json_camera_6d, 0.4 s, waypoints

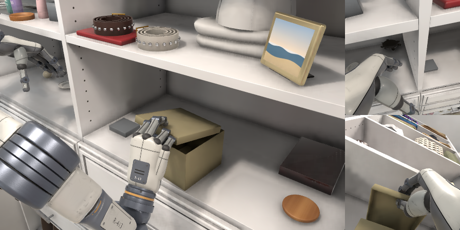R -25 24 630, 39 -56 73, -5 -81 -59, 0, tips 15 40 123, 22 54 124, 6 53 123, -11 43 56, -22 42 51. L -343 -96 800, 42 88 24, -49 44 -75, 96, tips 15 12 123, 21 -106 124, 4 -106 125, -13 -107 122, -28 -104 102. Camera 481, 0 -88 -48
{"right": {"position": [-0.025, 0.024, 0.630], "rotation": [-0.918, -0.195, 0.345, -0.049, -0.808, -0.588], "gripper": 0.000, "thumb": [0.015, 0.040, 0.123], "index": [0.022, 0.054, 0.124], "middle": [0.006, 0.053, 0.123], "ring": [-0.011, 0.043, 0.056], "little": [-0.022, 0.042, 0.051]}, "left": {"position": [-0.343, -0.096, 0.800], "rotation": [0.761, -0.200, -0.617, -0.493, 0.440, -0.750], "gripper": 0.096, "thumb": [0.015, 0.012, 0.123], "index": [0.021, -0.106, 0.124], "middle": [0.004, -0.106, 0.125], "ring": [-0.013, -0.107, 0.122], "little": [-0.028, -0.104, 0.102]}}

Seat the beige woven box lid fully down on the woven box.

{"right": {"position": [-0.025, 0.026, 0.631], "rotation": [-0.918, -0.194, 0.347, -0.050, -0.809, -0.586], "gripper": 0.000, "thumb": [0.016, 0.050, 0.119], "index": [0.021, 0.046, 0.121], "middle": [0.006, 0.049, 0.121], "ring": [-0.011, 0.043, 0.055], "little": [-0.021, 0.041, 0.051]}, "left": {"position": [-0.343, -0.096, 0.800], "rotation": [0.761, -0.199, -0.617, -0.493, 0.440, -0.750], "gripper": 0.096, "thumb": [0.015, 0.012, 0.123], "index": [0.021, -0.106, 0.124], "middle": [0.004, -0.106, 0.125], "ring": [-0.013, -0.107, 0.122], "little": [-0.028, -0.104, 0.102]}}
